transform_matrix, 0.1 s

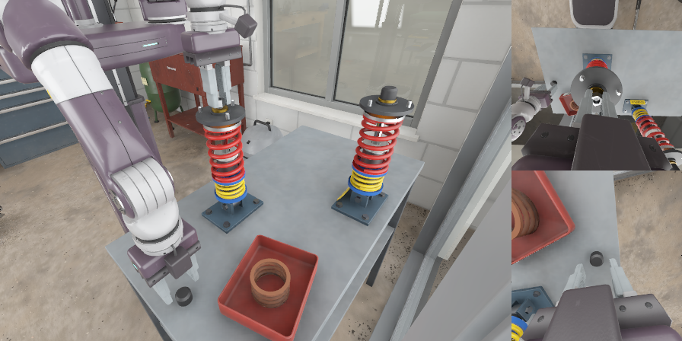R 549 -194 56, -1 0 -100, -1 -100 0, 47. L 442 38 309, 0 0 -100, 16 99 0, 18. Base. Camera 838 -279 479, -57 59 -57, 74 67 -4
right matrix: 1.000 -0.006 -0.013 0.549 -0.006 -1.000 -0.001 -0.194 -0.013 0.002 -1.000 0.056; gripper: 0.047
left matrix: -0.986 0.164 -0.001 0.442 0.164 0.986 0.000 0.038 0.001 0.000 -1.000 0.309; gripper: 0.018
base: 0.000 0.000 0.000

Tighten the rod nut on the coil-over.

right matrix: 1.000 -0.006 -0.013 0.549 -0.006 -1.000 -0.001 -0.194 -0.013 0.001 -1.000 0.056
left matrix: -0.986 0.169 -0.003 0.441 0.169 0.986 0.000 0.038 0.003 0.000 -1.000 0.308; gripper: 0.000
